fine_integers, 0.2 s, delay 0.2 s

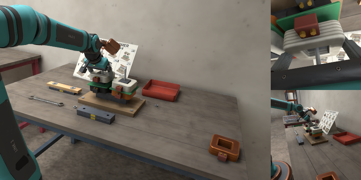R 590 130 150, 56 9 -83, -16 99 0, 104. Camera -224 -523 520, 81 44 -39, 51 -86 8
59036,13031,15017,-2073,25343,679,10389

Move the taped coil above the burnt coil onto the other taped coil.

58968,12969,22445,-2065,25314,680,9387
